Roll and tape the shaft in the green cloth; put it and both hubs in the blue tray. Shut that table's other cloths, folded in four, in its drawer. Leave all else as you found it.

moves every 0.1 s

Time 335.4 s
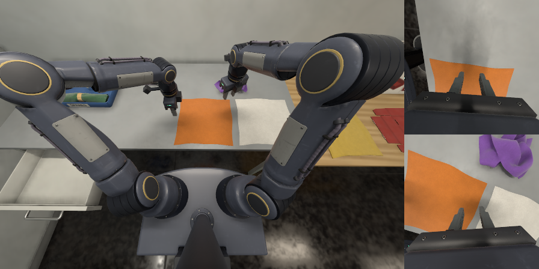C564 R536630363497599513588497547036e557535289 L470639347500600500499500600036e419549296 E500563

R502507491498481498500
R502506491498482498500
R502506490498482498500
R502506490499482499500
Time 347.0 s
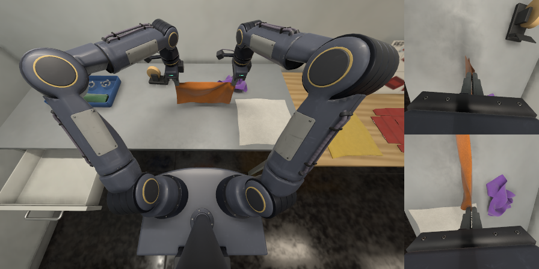C564 R542620375499599514499486599002e565540295 L473620375500599513500487599003e426552304 E500563

hold
hold
hold
hold
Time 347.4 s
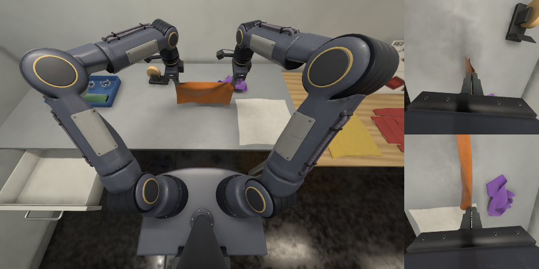C564 R542620375499599514499486599002e565540295 L473620375500599513500487599003e426552304 E500563

hold
hold
hold
R500503496501500500500 L500502495501500500500
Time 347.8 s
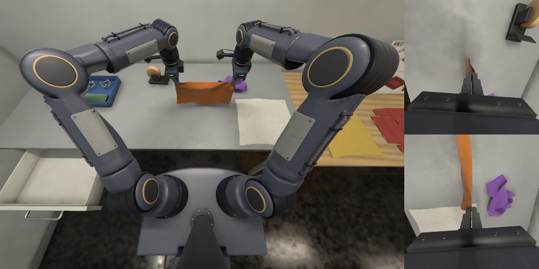C564 R542620375499599514499486599002e565540295 L473620375500599513500487599003e426552304 E500563

R500506492502500500500 L500506491502500500500e494499496
R500510487503500500500 L500510487503500500500
R500512483504500500500 L500513484504500500500
R501514480505500500500 L500513480505500500500
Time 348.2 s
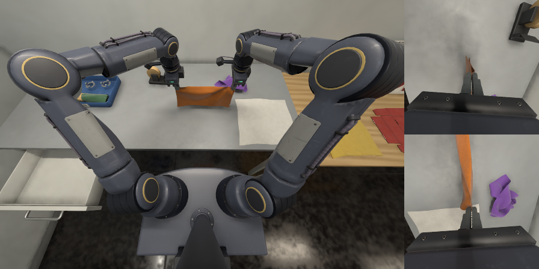C564 R542624371500598517499483598002e566538291 L473624370500599517500483599002e424550301 E500563

R501512478505500500500 L500512478505500500500
R500512477505500500500 L500512477505500500500
R500512476505500500500 L500512476505500500500
R500513476506500500500 L500513475506500500500
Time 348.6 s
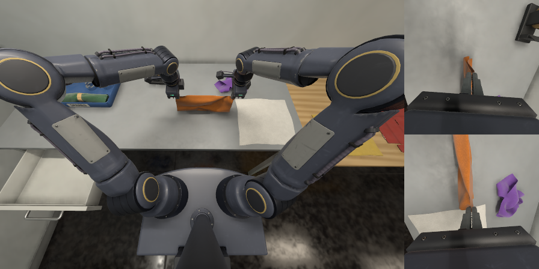C564 R542630362500597525499475597002e568534284 L473630361500597524499476597002e422546294 E500563

R500513477506500500500 L500513477506500500500
R500515478506500500500 L500515478506500500500
R500515478506500500500 L501515478506500500500
R501515478506500500500 L500515478506500500500
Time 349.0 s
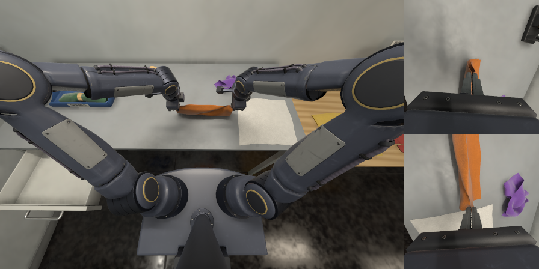C564 R542636353500594533499467594002e569532278 L473636352500594533499467594002e422542288 E500563

R501515479506500500500 L500515479506500500500
R500515481506500500500 L500515481506500500500
R500514482506500500500 L500514483506500500500
R500515482506500500500e480496495 L500514482506500500500
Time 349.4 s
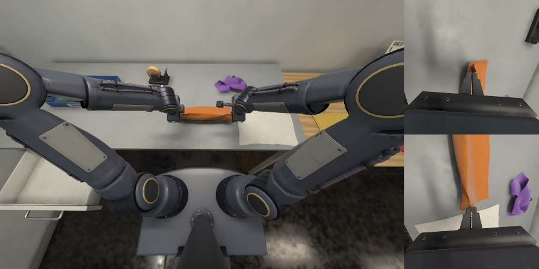C563 R542643345500591542499458591002e567531274 L473643344500591541499459591002e424540285 E500563

R500514484505500500500 L500513483505500500500
R499511487504500500500 L500511486504500500500
R500509489503500500500 L500508490504500500500
R499512490 L500506492503500500500
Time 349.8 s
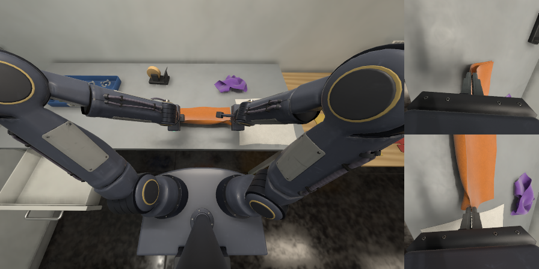C563 R542648340499588547499453588002e555529273 L473648339500588547499453588002e425539285 E500563

R500509490502500500500e413508490 L500506492503500500500
R500505489503501500500e408515486 L499507491503500500500
R500502490504501500500 L499507489504500500500
R501505491505501500500 L501507489503500500500
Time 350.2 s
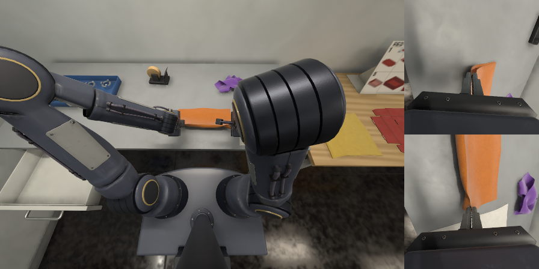C563 R542651336499586550499450586002e524534269 L473651335500586551499449586002e427540288 E500563

R502507491504500500500e459520499 L501508489503500500500
R501507490504500500500e468519500 L500508489503500501500
R501507490504500500500 L501507489504500500500
R501507490503500500500 L501506490504500500500
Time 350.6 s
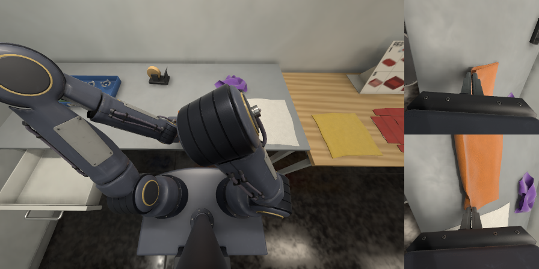C563 R542654332500583555500445583002e508542268 L473654331500584555500445584002e428542292 E500563

R501506491503500500500 L500505491503500500500
R501504494 L501503494
hold
hold
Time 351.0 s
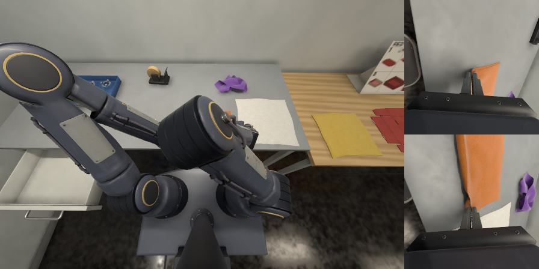C563 R542656330500582558500442582002e502547268 L473656329500582557500443582002e428543295 E500563

hold
hold
R500499499500500500516 L500500499501500500516
hold
L500499499500500500500
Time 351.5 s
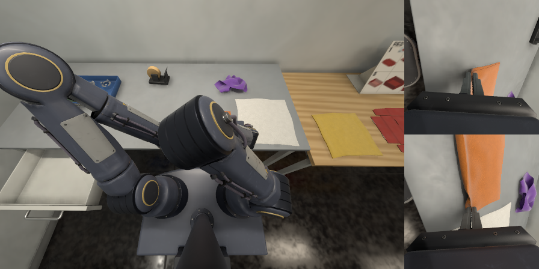C563 R542656330500582557500443582002e502547268 L473656329500582557499443582011e428544295 E500563

hold
L501499499
hold
hold
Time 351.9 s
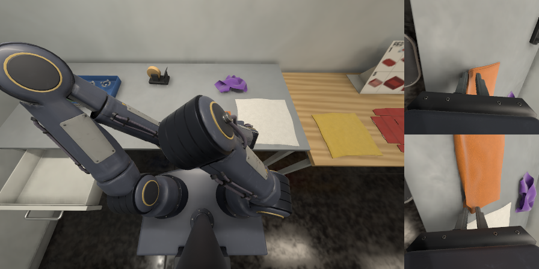C563 R542656330500582557500443582018e502547268 L473656329500582557499443582018e428543295 E500563

hold
R501498498499500500500 L500498498499500500500
R501496496497500500500 L500496497497500500500
R500492494494500500500 L500492495495500500500
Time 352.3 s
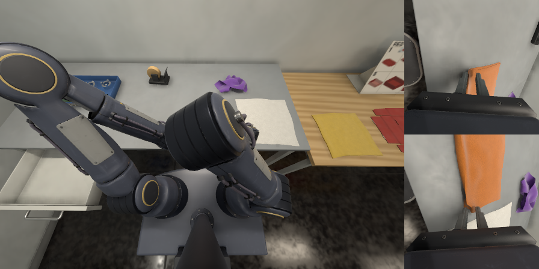C563 R542655329500584555500445584018e505544267 L473655328500584555499445584018e428542293 E500563

R500490492492500500500 L501489493493500500500
R500490492492500500500e565466490 L501488493493500500500
R501491496494500500500e572472496 L501488496493500500500
R500492500495500500500e593478506 L500489498494500500500
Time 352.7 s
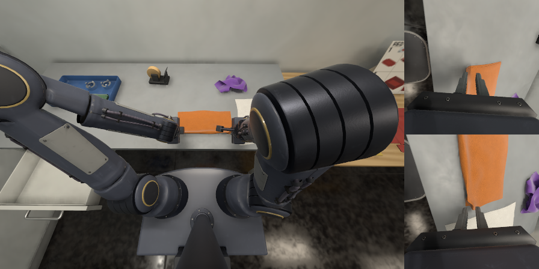C563 R542651327500589546499454589018e531531264 L473650326500589546499454589018e427538283 E500563

R501488500495500500500e606488506 L500488498494500500500
R502482499494500500500e594499499 L501485499493500500500
R502479498492500499500e564504493 L500482499492500500500
R500478499490500499500 L500480500491500500500
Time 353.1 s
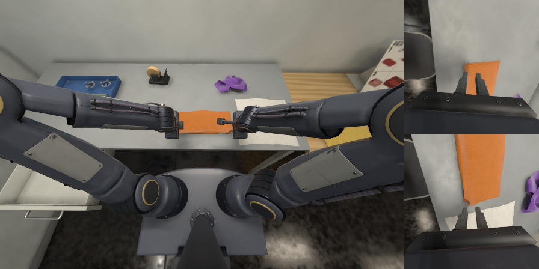C563 R542644327500593537499463593018e567528264 L472644326500593537499463593018e424535276 E500563

R498479500490500500500 L500480500490500500500
R498482499491500501500 L500482500491500500500
R499488499494500500500 L500488499494500500500
R500493499497499500500 L500493499497500500500
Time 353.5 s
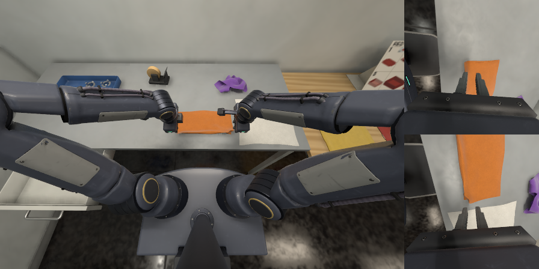C563 R542637327500596527499473596018e573529261 L473637326500596526499474596018e423535272 E500563

R500497499
hold
hold
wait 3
R499500500499499500522 L501499499500499500522
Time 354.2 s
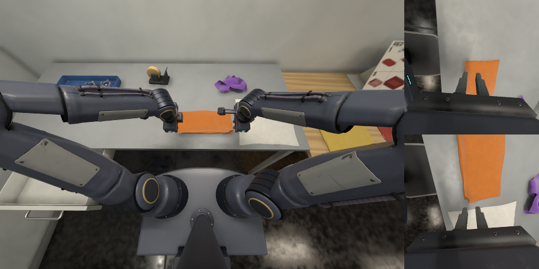C563 R542637327499597526499474597018e574529261 L473637326500597526499474597018e423535272 E500563

R497500502499497500500 L503500499499496499500
R493501505499493499500 L506501499499493499500
R490502507498489499500 L508502499500489498500
R488502510497485499500 L510502499500486497500
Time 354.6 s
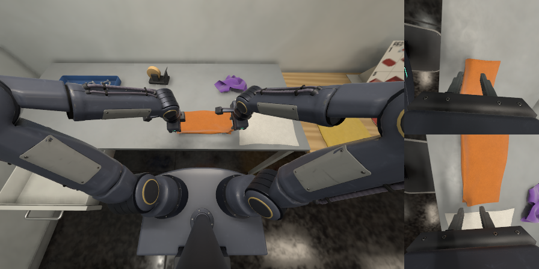C563 R539638330498597523487477596040e571529265 L475638326499597525487475596040e424535274 E500563

R486503511497482499500 L512502499499483496500
R484503512497481499500 L513503500499482496500
R484503512497481499500 L513503500499482497500
R485502512496482499500 L513503499499482497500
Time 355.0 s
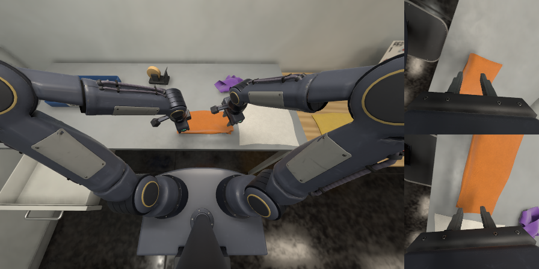C563 R532639335494598517461482590040e567530273 L481639327497597523462478590040e427536280 E500563

R485502512496481499500 L514503499499481496500
R484503512497481499500 L514503499499481496500
R484504512497481499500 L513503499499482496500
R484503512497481499500 L513503499499482496500
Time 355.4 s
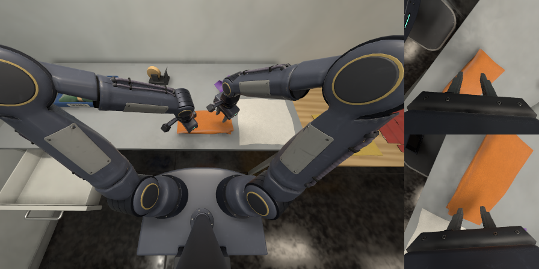C563 R526641340492599510437487577040e564533282 L486641327497598521438482576040e432537285 E500563

R485503512496482499500 L514503499499482496500
R485503512496482499500 L514503499499481496500
R485503512497481499500 L513503500499482496500
R485502512497481499500 L513503500499482497500
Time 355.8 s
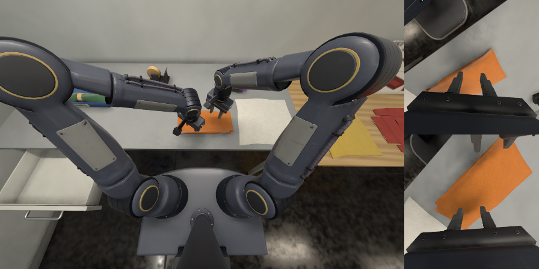C564 R519642346492600502419492558040e560537291 L492642327497598518419487557040e436537289 E500563

R486503512497482499500 L513503499499482497500e510504511
R485503513497481499500 L514503499499481496500
R485503512497481499500e487513520 L514503499499482496500
R485503512496482499500 L514502499499482496500
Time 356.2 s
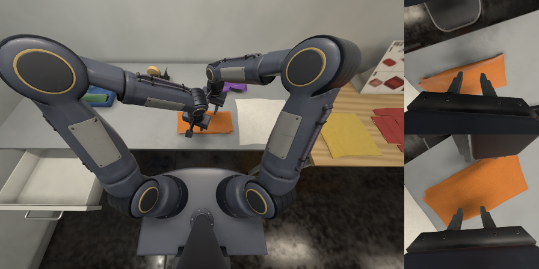C564 R513644351494600495406496534040e556542300 L498644327497599516406492533040e441539292 E500563

R485503512496481499500 L514503499499482496500
R486503512497481499500 L513503500499482496500
R486502512497482499500 L514503500499482496500
R488502511497484499500 L512502499500484497500
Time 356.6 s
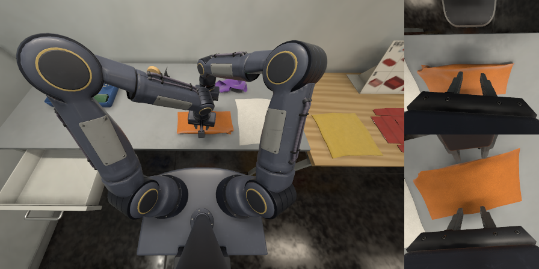C564 R507645357498599488400499508040e551548308 L503645327499599514400498507040e446539295 E500563

R490502509498487499500 L510502499500487498500
R493501505499491499500 L506501499500492498500
R495500503499495500500 L504501499499495499500
R498500501500498500500
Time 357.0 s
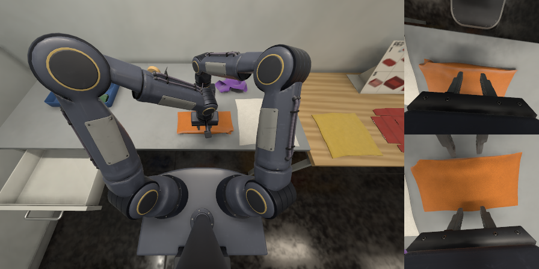C564 R504646359500599486400500496040e548553312 L506646327499599513400500496040e449540296 E500563

L501499499500499500500
hold
R500499499500500500500
hold
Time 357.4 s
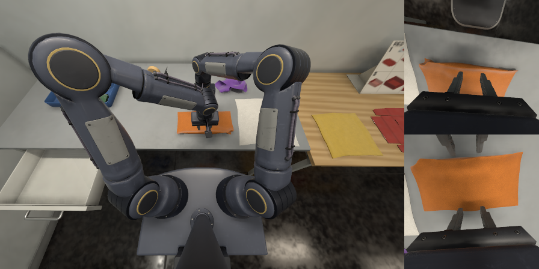C564 R505646359501599486400500496040e548553312 L506646327499599513400500495040e449540296 E500563

hold
hold
R500503498 L500504500
R501508497 L501509500
R502516496500499500500 L502516501
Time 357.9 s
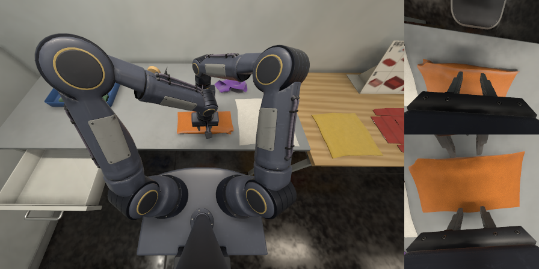C564 R505648359501599486400500496040e548553312 L506648327499599513400500496040e450540297 E500563

R502520495 L503520502500499500500
R502520495500499500500 L502520503
R501515497 L502515502
R500512498500499500500 L501511500
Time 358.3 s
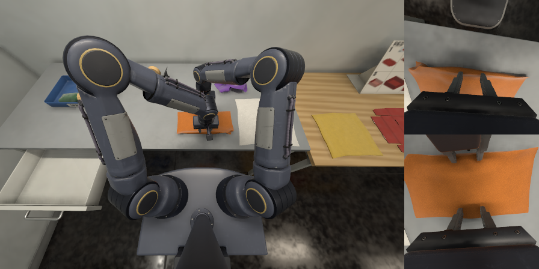C564 R505656357501599486400500494040e548555314 L507656329499599513400500495040e454543301 E500563

R500509498 L500509499
R500507499 L500508499
R500506499 L500506499
L500503499
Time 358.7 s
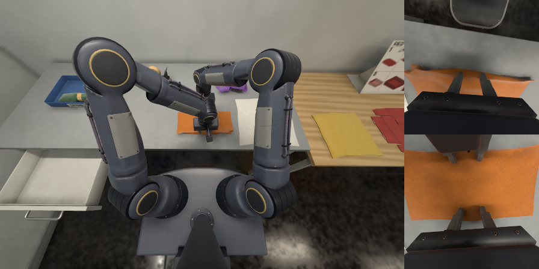C564 R505659357501599486400500494040e547557316 L507659329499599513400500495041e456545303 E500563

hold
hold
L500500499500499500500
R500501499500500500497 L500500499500499500497
hold
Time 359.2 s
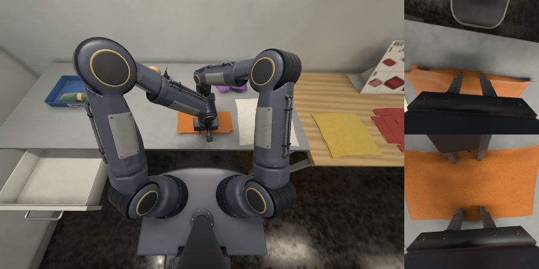C564 R505659357501599486400500494040e547557316 L507659329499599513400500494040e456545303 E500563

hold
hold
R501501499500500500497
L500500499500500500497
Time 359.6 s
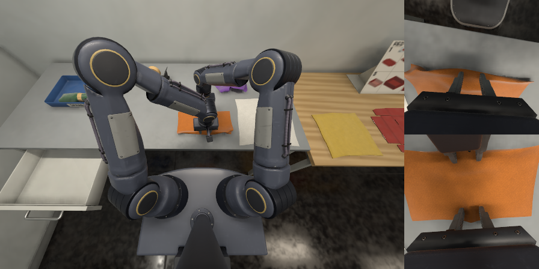C564 R505659357500599486400499494034e547557316 L507659329499599513400500494035e456545303 E500563

R501501499500500500497
L500500499500500500497
R500501499500500499497
L500500499500500500497
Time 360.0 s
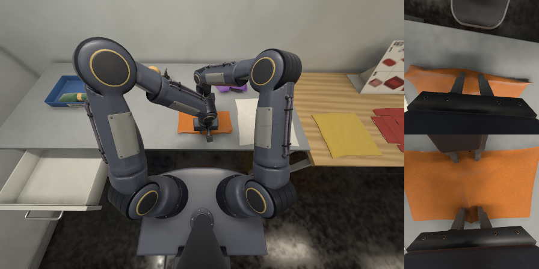C564 R505659357501599486400500494029e547557316 L507659329499599513400500494029e456545303 E500563

R500501499500500500497
L499500500501500500497
R501501499500500500497
L500500499500500500497
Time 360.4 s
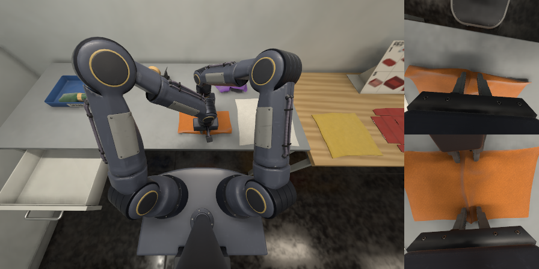C564 R505659357500599486400499494023e548557316 L507659329499599514400500494023e456544303 E500563

R501501499500500499497
L500500499500500500497
R500501499500500500497
L500500499500500500497
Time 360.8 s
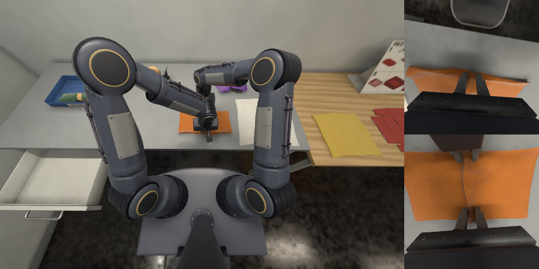C564 R505659357500599486400500494017e547557316 L507659329499599514400500494018e456544303 E500563

R501501499500500500497
L500500499500500500497
R501501499500500499497
L500500499500500500497
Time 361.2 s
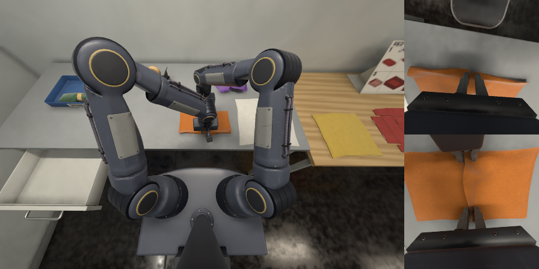C564 R505659357501599486400500493012e547557316 L507659329499599514400500494013e456544303 E500563

R500501499500500500497
L500501499500500500497
R500501499500501500497
L500501499500500500497
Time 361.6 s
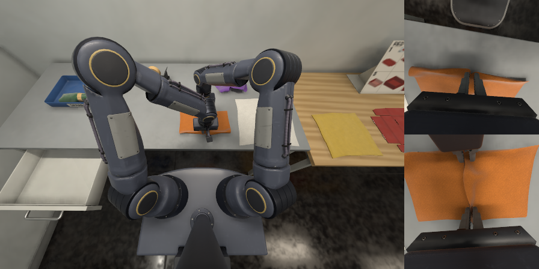C564 R505659357501599486400500494005e547557316 L507659329499599514400500494008e456544303 E500563

hold
hold
hold
R500501499500500500508
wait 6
R500501499500500500490
hold
hold
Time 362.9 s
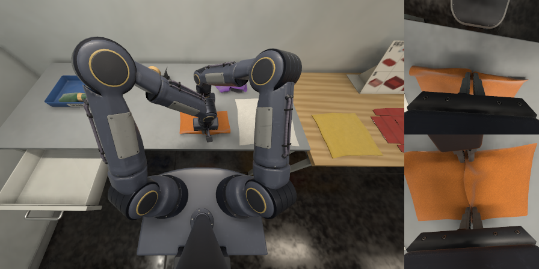C564 R505659357501599486400500494004e547557316 L507659329499599514400500494007e456544303 E500563

L500501499
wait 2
R500496499 L500496499
R500490499 L500490499
R500480498 L500480500500500500495e488496495
R500472498 L500472500
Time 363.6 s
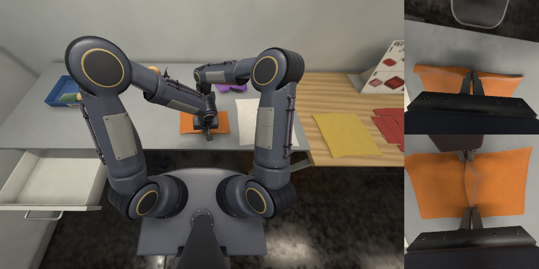C564 R505655357501599486400500494004e548555314 L507655328499599513400500494005e454543301 E500563

R499467499 L499467500
R498466499 L499466500
R497465500e499489490 L496465501
R497465501e498491490 L494465502500501500500
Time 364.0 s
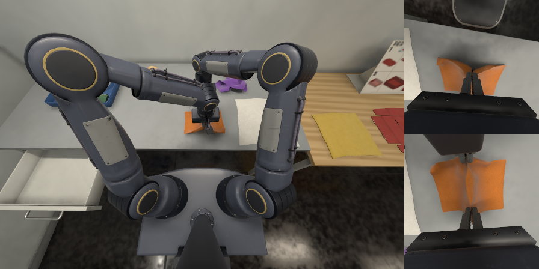C564 R505641357500599487400500494004e549550310 L506641329499599514400500494003e447539294 E500563

R496466502499504500500 L491467503500505500500
R496466503499509500500 L488468503501509500500
R494467504499513500500 L484470505501511500500
R493469505499515500500 L480473506501513500500
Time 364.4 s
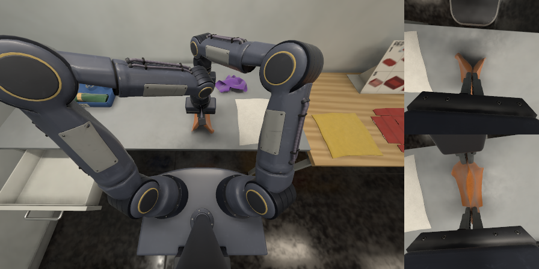C564 R503627359499599486400500505004e549548307 L501627331501599514400501505003e439536287 E500563

R492476504499517500500 L480479507501514501500
R492483504499518500500 L480483507501515501500
R492487503499519500500 L479487508501517500500
R492489504499519500500 L476488509501518499500
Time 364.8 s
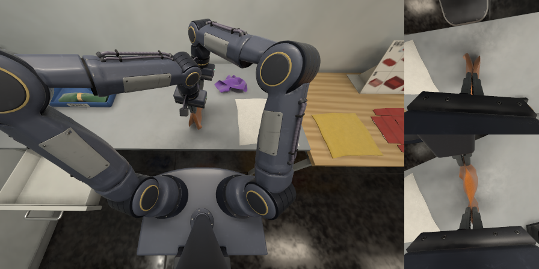C564 R499619361495599485405500530004e547547306 L493620334504599515404500526003e432535280 E500563

R491491503499519500500 L474490511501519500500
R491493502499518500500 L474491511501519500500
R491494502500518501500 L475493511501519500500
R491495502500518501500 L477494511501519500500
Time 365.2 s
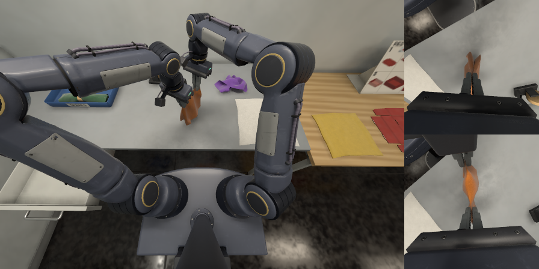C564 R496616362491599486416500555004e545547306 L482616339509599514414501552003e426535275 E500563

R491496501500518500500 L478496512500519501500
R491498500500518500500 L478497512500519501500
R491498500500519500500 L478498513500519500500
R490498499500519500500 L478498513500519500500
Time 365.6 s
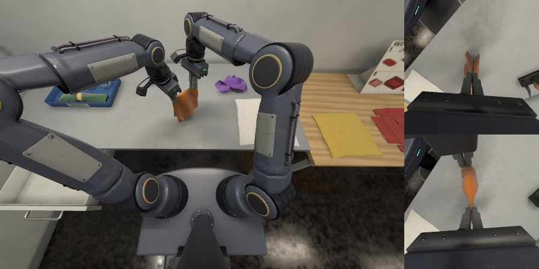C564 R492615363487598488433500575004e543547305 L472615345513599511431501573003e423536275 E500563

R489498499500519500500 L479499514500519500500
R489499499500519500500 L479499514501519500500
R489498499500518500500 L480499514501519500500
R489498498501518500500 L481499514500519500500
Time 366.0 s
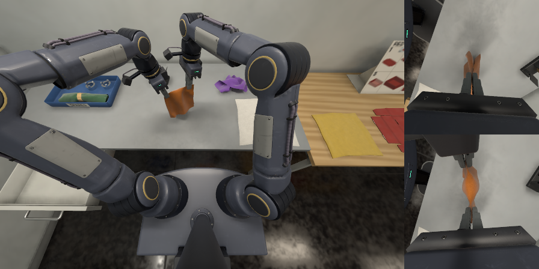C564 R487614363485599492456500590004e540546303 L463614351516598508454500589003e420539278 E500563

R489499498501518500500 L482499514500519501500e489511516
R488499497500519501500 L482499515500519501500e489512516
R488499498500518501500 L483499514500519500500
R488500498500519500500e487499493 L484500515500519500500
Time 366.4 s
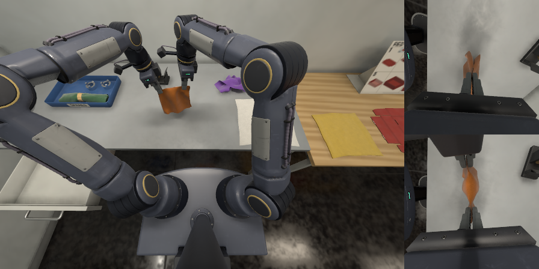C564 R482614363483598497481500598004e537545301 L456615357517599503480501598003e416543284 E500563

R487500497500519500500 L485500515501519500500
R486499496500518500500 L486500515501519500500
R487499496500518500500 L487499514500519500500
R486499497500519500500 L487499514500519500500
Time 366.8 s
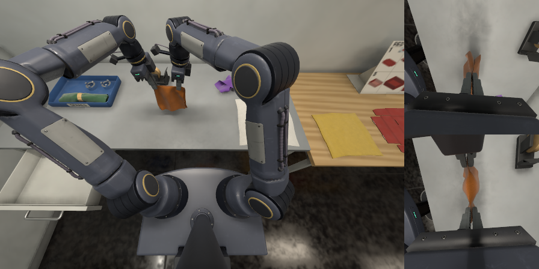C564 R476614362483599502508500600004e532544298 L449615364517598498507501600003e413549291 E500563

R486499497500518500500 L488499514500519500500
R486499496500518500500 L489499514501518500500
R488499496501516501500 L492499512501516501500
R491499497501513501500 L493499510500513501500
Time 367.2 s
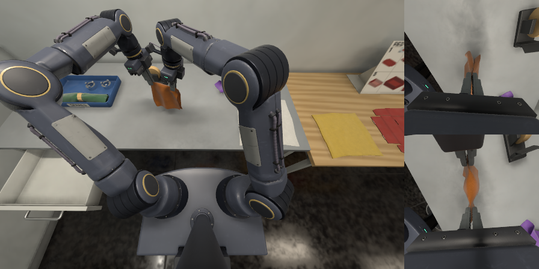C564 R470615360484598506533500594004e527544295 L444615370517598494532500595003e413554297 E500563

R495499498500509500500 L495499507500509500500
R497499498500505500500 L497500504500506500500
R499499498500502500500
R500499499500501500500
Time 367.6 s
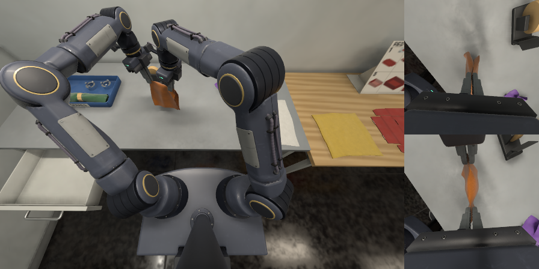C564 R468614360484598508541500591004e525544294 L442615372516598492542501591003e413556301 E500563

hold
hold
hold
hold
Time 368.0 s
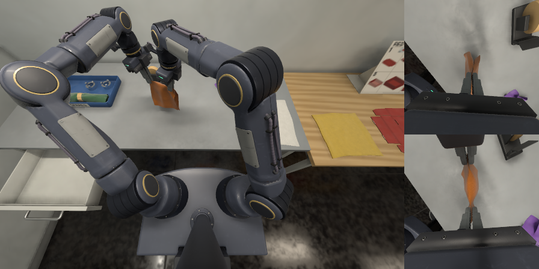C564 R468615360484599507541500591004e525545294 L442615372516598492541501591003e413556301 E500563

hold
R502499499
hold
R502499499 L502498499
